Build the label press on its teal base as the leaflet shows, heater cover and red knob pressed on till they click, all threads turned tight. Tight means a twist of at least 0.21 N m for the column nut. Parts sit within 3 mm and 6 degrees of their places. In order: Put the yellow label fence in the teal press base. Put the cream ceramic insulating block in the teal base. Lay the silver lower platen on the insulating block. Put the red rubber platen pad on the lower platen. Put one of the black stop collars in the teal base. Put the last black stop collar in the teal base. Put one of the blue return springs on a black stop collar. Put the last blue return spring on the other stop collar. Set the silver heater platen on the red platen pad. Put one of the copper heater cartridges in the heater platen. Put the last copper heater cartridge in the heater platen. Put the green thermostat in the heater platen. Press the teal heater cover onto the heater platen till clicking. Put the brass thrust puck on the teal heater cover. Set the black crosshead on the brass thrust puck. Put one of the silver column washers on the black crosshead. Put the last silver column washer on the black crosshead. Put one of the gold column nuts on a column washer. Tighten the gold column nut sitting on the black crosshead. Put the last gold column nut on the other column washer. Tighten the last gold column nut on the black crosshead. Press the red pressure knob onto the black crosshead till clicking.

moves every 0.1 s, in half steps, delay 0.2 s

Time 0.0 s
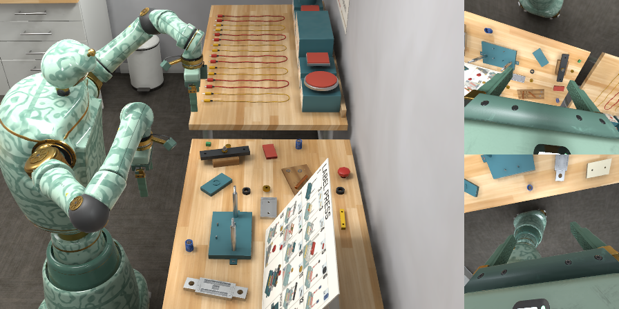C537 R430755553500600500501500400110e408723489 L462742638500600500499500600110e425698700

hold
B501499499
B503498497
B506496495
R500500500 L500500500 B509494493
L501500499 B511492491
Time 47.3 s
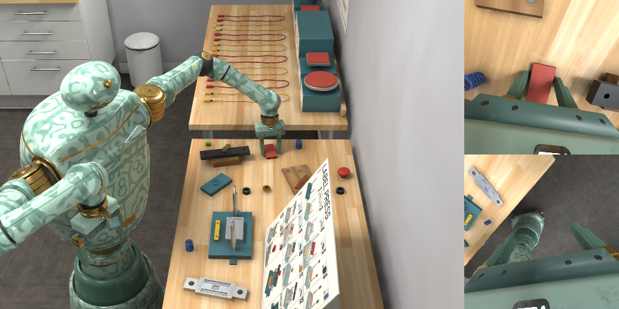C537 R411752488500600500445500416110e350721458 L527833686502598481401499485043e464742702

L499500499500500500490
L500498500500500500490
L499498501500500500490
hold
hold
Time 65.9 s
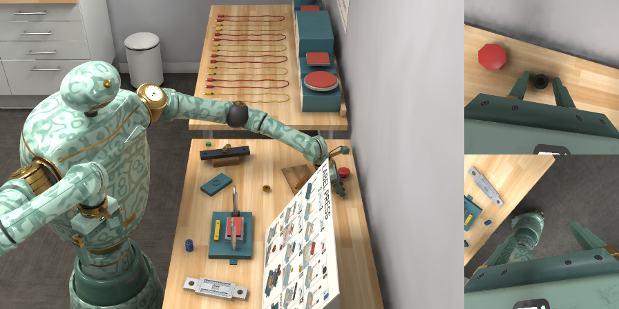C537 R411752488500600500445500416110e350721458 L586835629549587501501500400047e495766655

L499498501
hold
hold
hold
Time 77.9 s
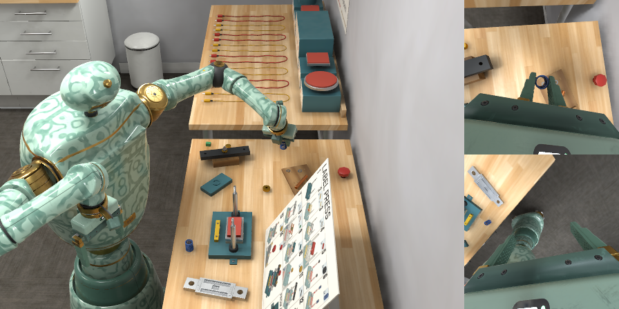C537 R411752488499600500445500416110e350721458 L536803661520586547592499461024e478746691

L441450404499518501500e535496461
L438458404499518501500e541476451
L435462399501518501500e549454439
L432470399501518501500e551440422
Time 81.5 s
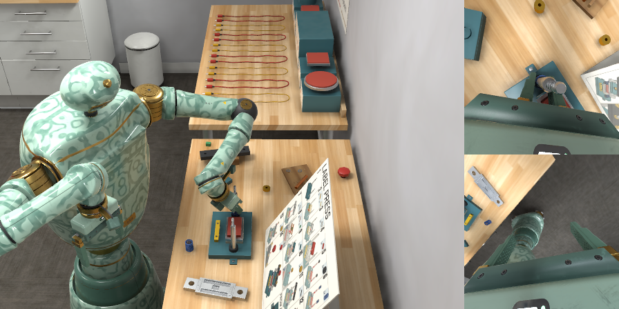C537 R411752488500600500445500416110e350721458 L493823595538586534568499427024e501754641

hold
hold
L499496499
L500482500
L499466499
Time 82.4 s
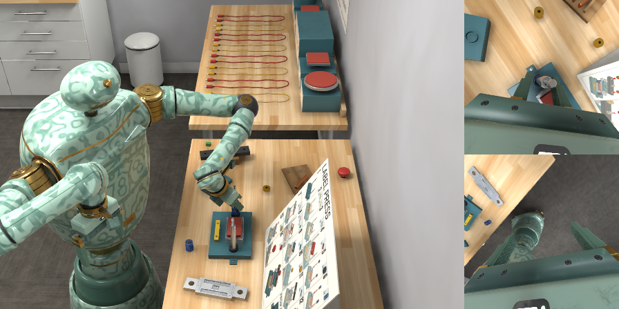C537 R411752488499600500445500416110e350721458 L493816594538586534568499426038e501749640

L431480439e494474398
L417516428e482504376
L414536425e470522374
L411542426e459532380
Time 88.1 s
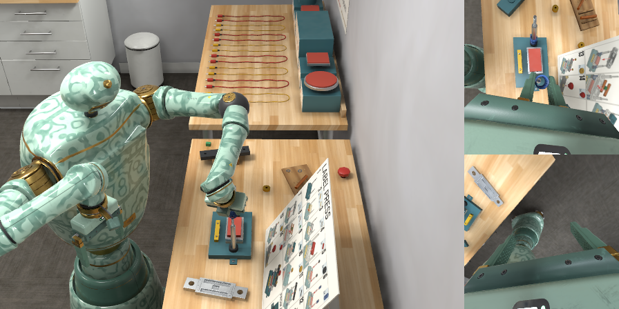C537 R411752488500600500445500416110e350721458 L490790557516586548595499470024e493725602

hold
L497504500
L497510500
L499514501
L499518501e504522501
L500526500
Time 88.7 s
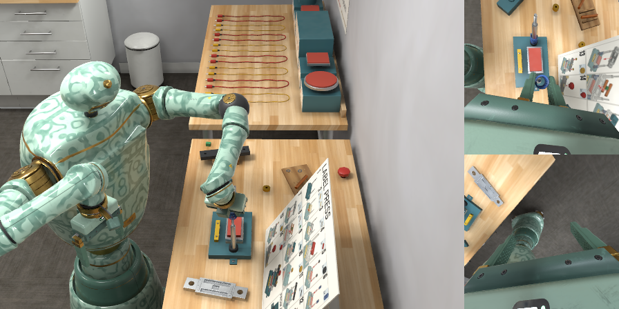C537 R411752488500600500445500416110e350721458 L490792557516586548595499470024e493726601

L500534500
L499534501
L499528501
L500530500
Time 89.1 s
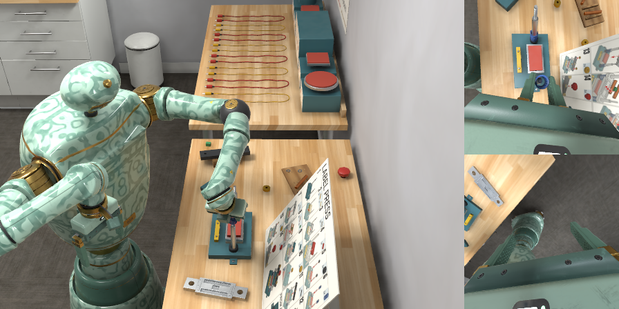C537 R411752488500600500445500416110e350721458 L490797557516586548595499470024e494731601

L500538500
L499556501
L499572501
L500570500
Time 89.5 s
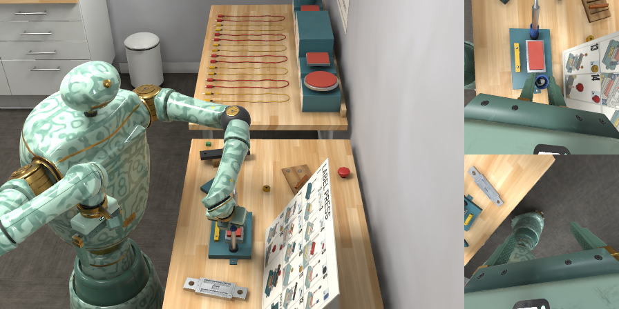C537 R411752488500600500445500416110e350721458 L490805557516586548595499470024e494737600

L500560500e496554502
L499542501
L499526501
L500512500
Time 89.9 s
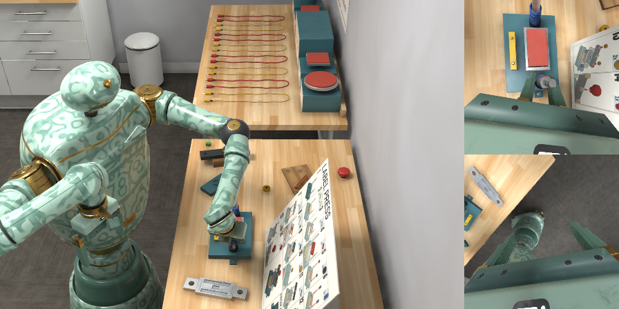C537 R411752488500600500445500416110e350721458 L490820558516586548595499470024e493749600

hold
hold
L499500501500500500520
hold
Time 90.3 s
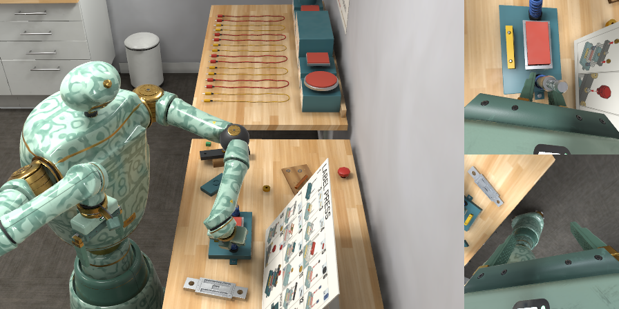C537 R411752488500600500445500416110e350721458 L490824558516586548595499470024e493752600

hold
L500498500
L500496500
L500482500
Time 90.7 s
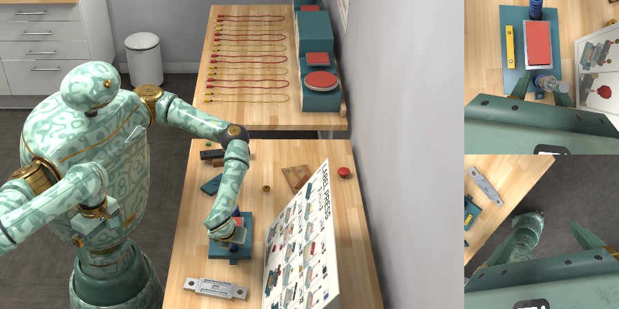C537 R411752488500600500445500416110e350721458 L490824558516586548595499470044e493752600

L500466500
L499456499500498500500
L497456495497492500500
L490466478492474503500
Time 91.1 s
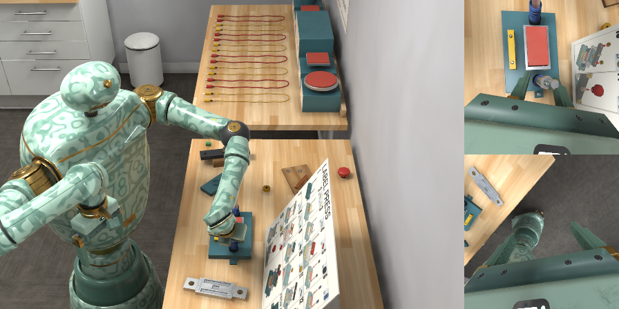C537 R411752488499600500445500416110e350721458 L490819557516586548595499470044e493749600

L485482460486456504500
L482492449482444502500
L480494444479440500530
L478494443479440497500
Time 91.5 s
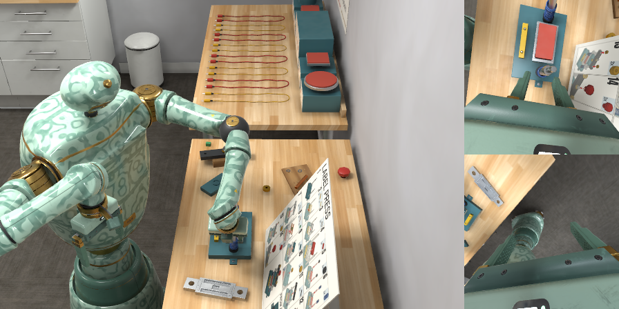C537 R411752488499600500445500416110e350721458 L488813551503590543600499494044e493743598

L477496442480440495500
L478500443481438494500
L478502443481438491500
L477508445481440488500
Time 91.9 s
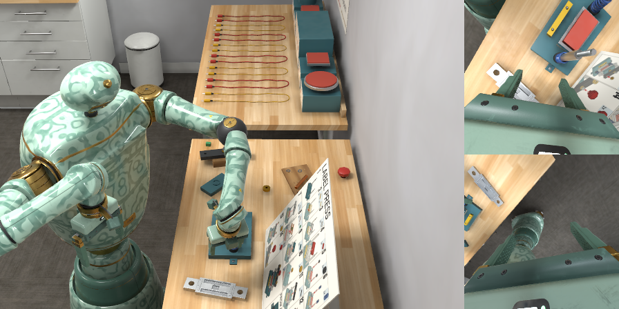C537 R411752488500600500445500416110e350721458 L483812539489595528592499540074e491742595

L476514449482440487500
L478524453484440485500
L482530457485440484500
L488534468489446485500
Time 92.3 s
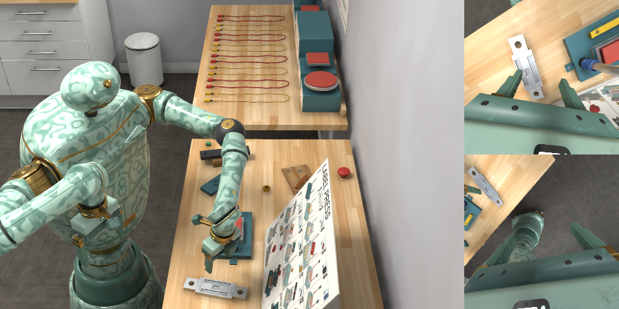C537 R411752488500600500445500416110e350721458 L478815527489599510564499577074e490742593

L493534478494454486500
L495526488495466490500
L498516496495480493500
L500508500497490497500
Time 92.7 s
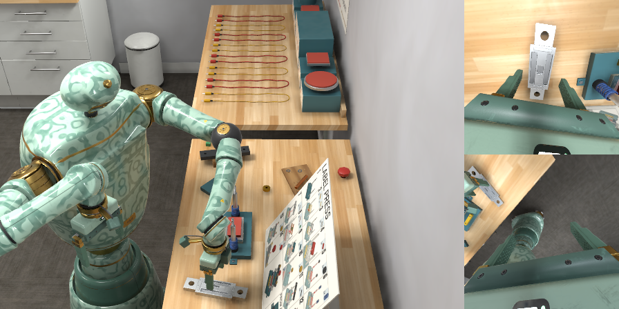C537 R411752488499600500445500416110e350721458 L475822520497600501530500595074e487743589

L500502500499498499500
hold
hold
L499514501
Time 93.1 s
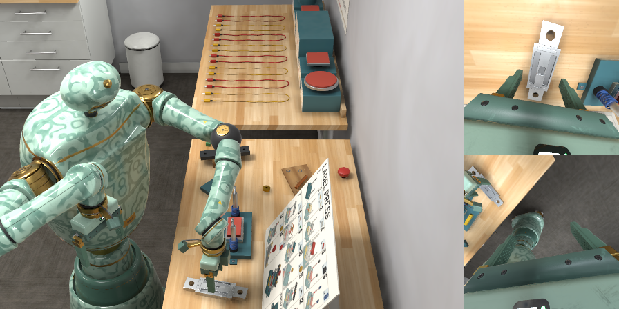C537 R411752488500600500445500416110e350721458 L475824520500600500524501597074e487743588

L499530501
L499540501
L500542500
L499534501
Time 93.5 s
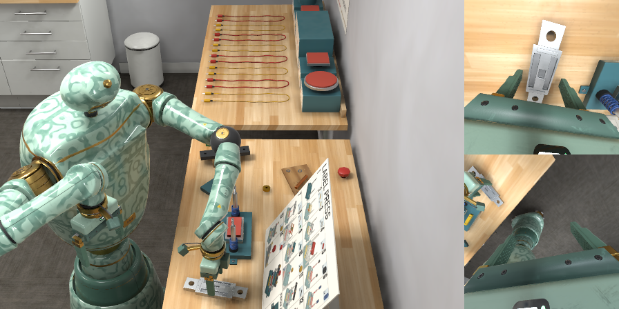C537 R411752488500600500445500416110e350721458 L475828520499600500524500597074e486746588

L499520501
L500510500500500500500
hold
hold
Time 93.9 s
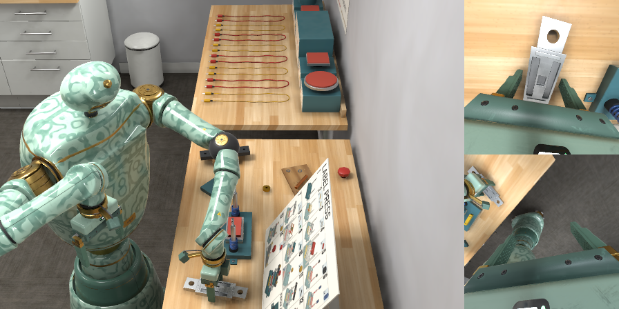C537 R411752488500600500445500416110e350721458 L475835520499600500524500597074e485751587

L497498500500500500460
L499498501500500500460
L500498500500500500460
L500498500500500500490
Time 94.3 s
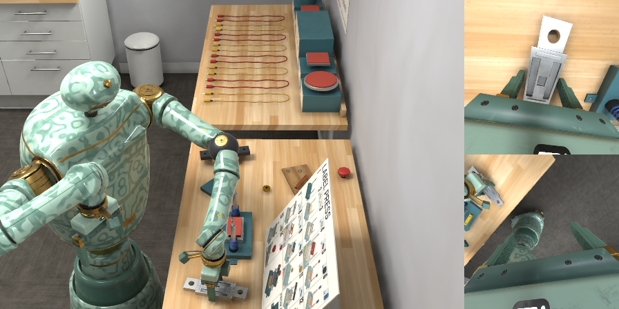C537 R411752488500600500445500416110e350721458 L475835520499600500524500597055e485751587

L500498500500500500490
L499498501500500500490
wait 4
L500484500
L500464503
L502440510500512500500
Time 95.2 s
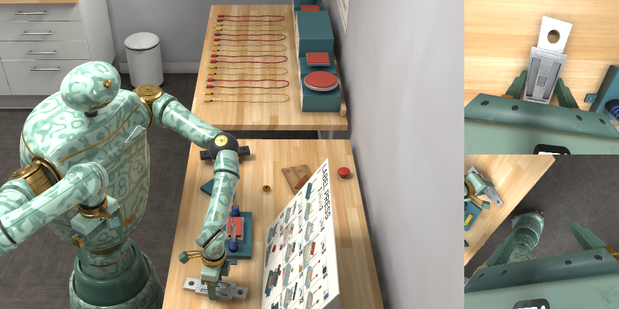C537 R411752488500600500445500416110e350721458 L475835520499600500524500597056e485751587

L503420521500524500500
L502404531500538500500
L500394543503552500500
L497394548503558500500
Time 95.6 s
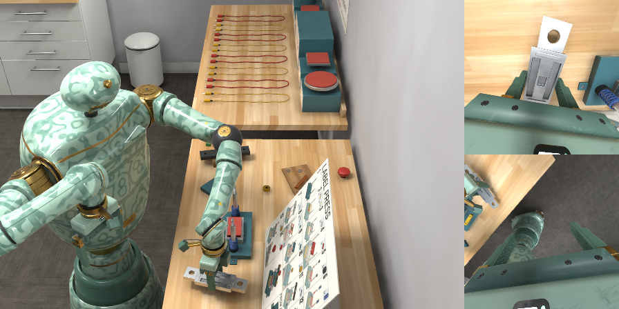C537 R411752487500600500445500416110e350721458 L476823522500600500532501595056e488744590

L497396557501558501500
L504408571501556501500
L512424586503556500500
L522444598503558500500
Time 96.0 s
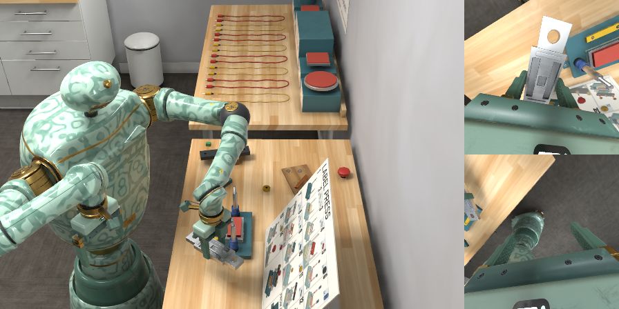C537 R411752487500600500445500416110e350721458 L476803530500600500564500577056e494731602

L531464603501558501500
L538484607501558501500
L541498607503556500500
L539508597503550500500
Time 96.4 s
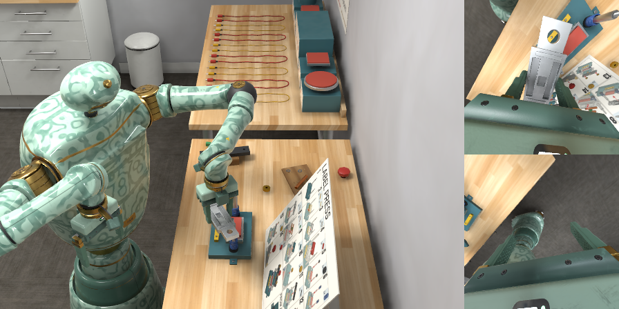C537 R411752488500600500445500416110e350721458 L481788552500600499593500538056e500726623

L533514578503542500500
L521520546501526501500
L508522518500510500500
L502514504
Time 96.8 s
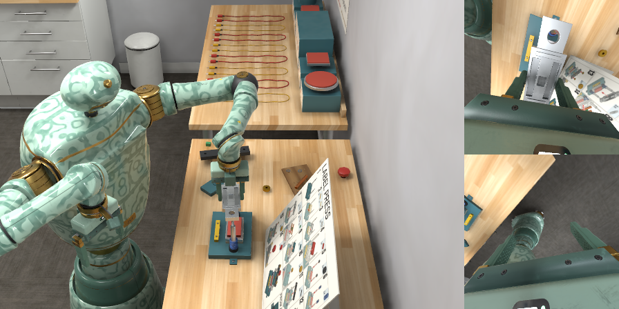C537 R411752488500600500445500416110e350721458 L490790573500600500600500501056e501732645

hold
hold
hold
L499502501
L499506501500502500500
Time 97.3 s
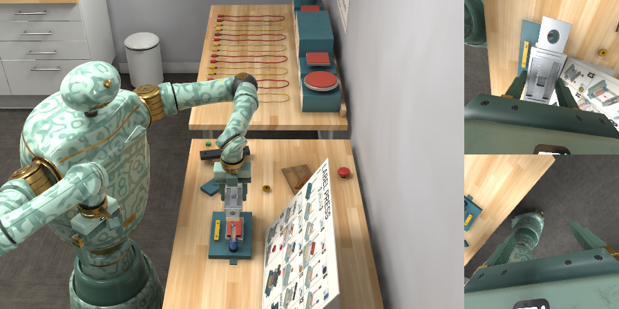C537 R411752488500600500445500416110e350721458 L491793575500600500600500496056e501734647

L499510501
L499514501
L499520501
L499526501e500526503
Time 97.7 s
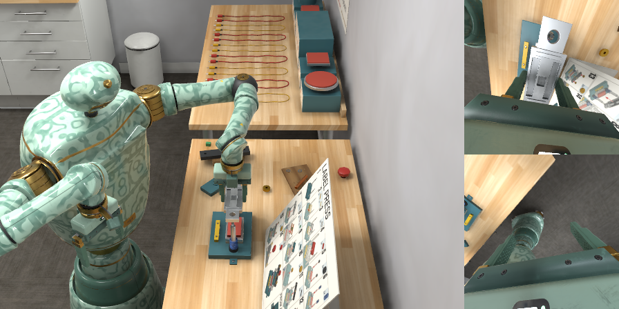C537 R411752488499600500445500416110e350721458 L491795575500600500600500495056e501736647

L500528500e500526503
L500526500
L499522501
L499520501
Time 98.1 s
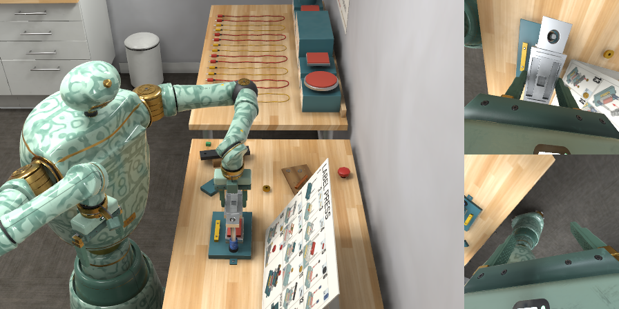C537 R411752488499600500445500416110e350721458 L491801575500600500600500496056e501740647

L499526501
L499534501
L499542501
L499544499
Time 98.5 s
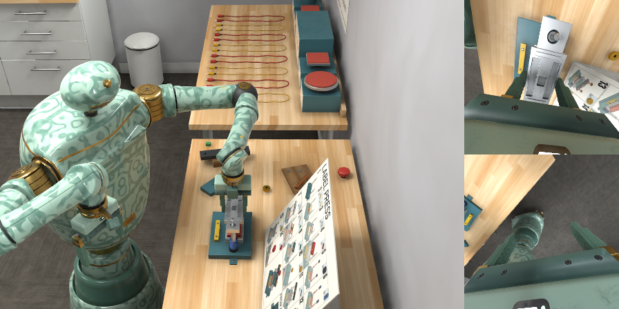C537 R411752488500600500445500416110e350721458 L491807575500600500600500496056e501744647

L499534499
L499520501
L499508501
hold
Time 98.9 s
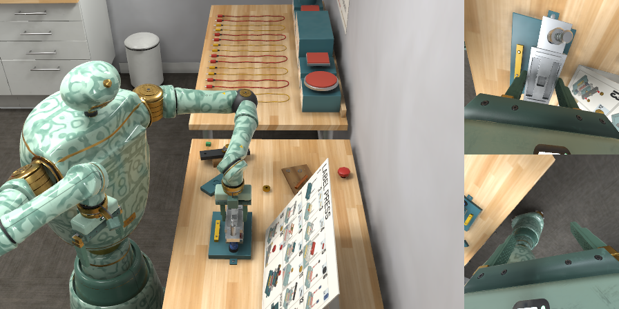C537 R411752488499600500445500416110e350721458 L491816575500600500600500496056e501749646

hold
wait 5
L497498500500500500518
hold
hold
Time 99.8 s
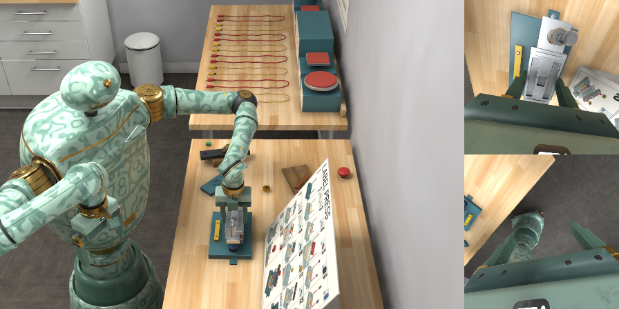C537 R411752488499600500445500416110e350721458 L491818575500600500600500496056e501750647

hold
L501492501
L501476501
L506462505500494500500
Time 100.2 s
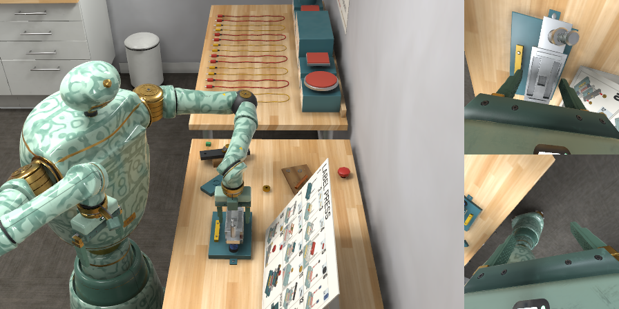C537 R411752488499600500445500416110e350721458 L491817575500600500600500496074e501750646

L516460512500482500500
L534464522500466500460
L550470534500448500460
L560476541500438500462
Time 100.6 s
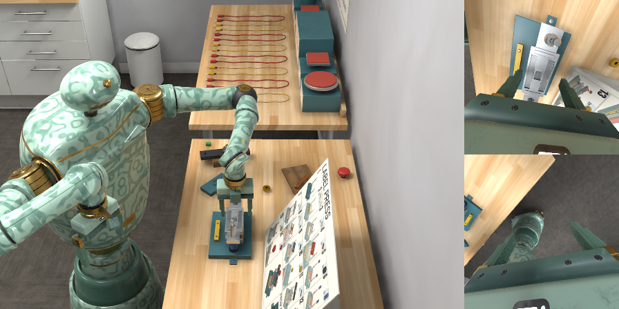C537 R411752488500600500445500416110e350721458 L494810577501600500600499505074e501746648

L563480543500436500500
L565484545500436500500
L566488546500436500500
L565492547500436500500
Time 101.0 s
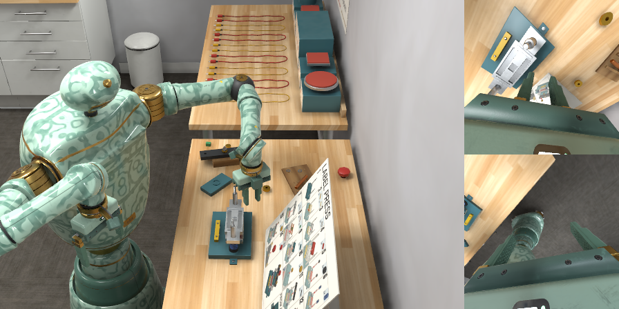C537 R411752488500600500445500416110e350721458 L508805586500600500587500550030e499741657

L564496549500436500500
L561502552500438500500
L558508555500436500500
L554516556501436499500
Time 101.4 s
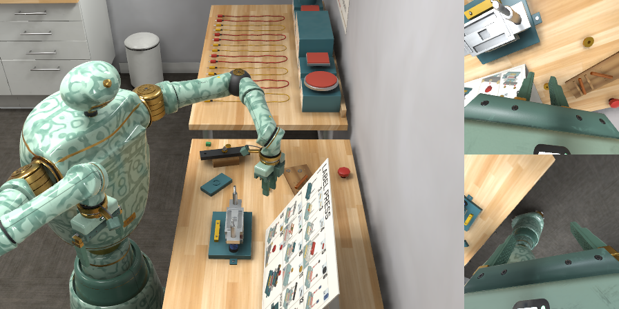C537 R411752488500600500445500416110e350721458 L522804597500600500553500585030e497740664

L550520558501438499500
L547524561499436499500
L545528564499436499500
L540530563500436500500
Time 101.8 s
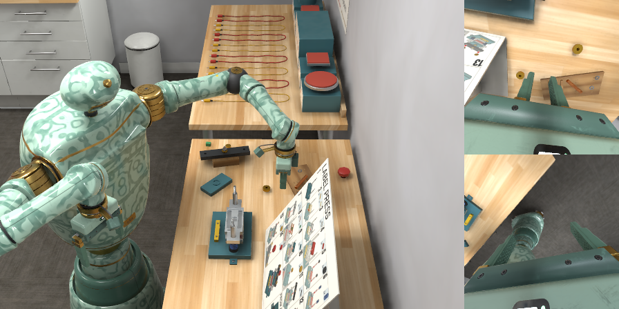C537 R411752488500600500445500416110e350721458 L534808609499600501506499600030e495740668

L537528563501436499500
L535528566501436499500
L535528566500438500500
L533526565500440500500
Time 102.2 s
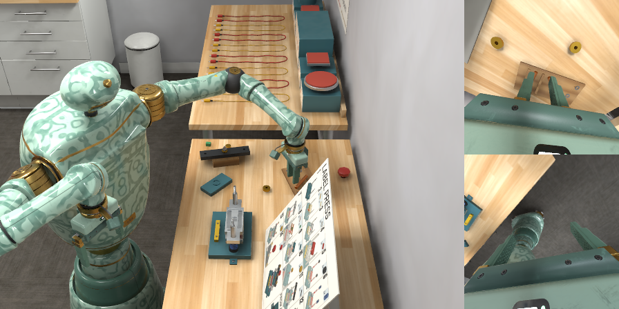C537 R411752488500600500445500416110e350721458 L543814623499600501458499591030e492742673

L530522556501446499500
L522516544501458499500
L516512530499472499500
L508506515499486499500
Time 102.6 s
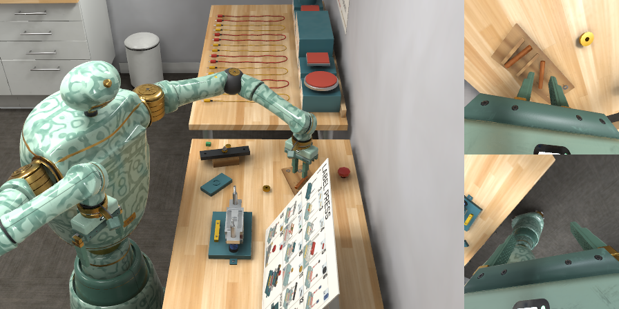C537 R411752488500600500445500416110e350721458 L550820637499600501423499564030e491744674

hold
hold
hold
L500514500
L499530501501498499500
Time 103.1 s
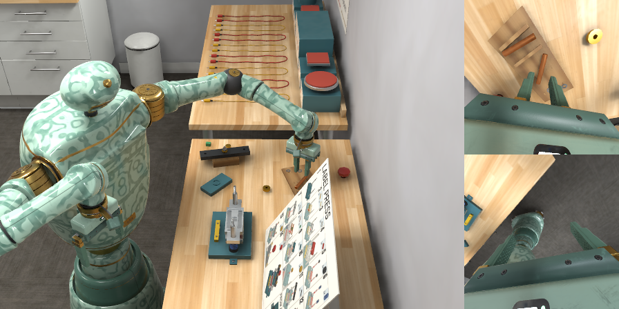C537 R411752488500600500445500416110e350721458 L552821640499600500417499556030e491745675

L499540501
L500542500e506506487
L500534500500500500500e505504488
L500520500e504508493
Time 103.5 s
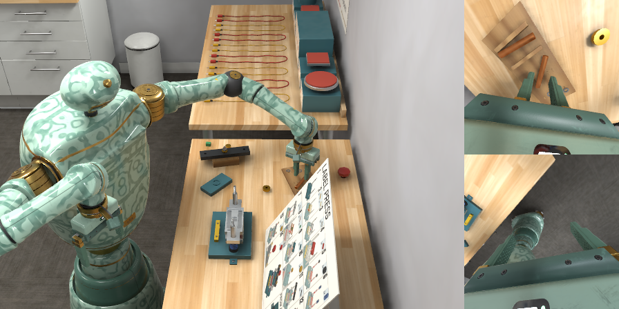C537 R411752488500600500445500416110e350721458 L552827640500600501417499556030e492747673

hold
hold
hold
L500500500500500500470
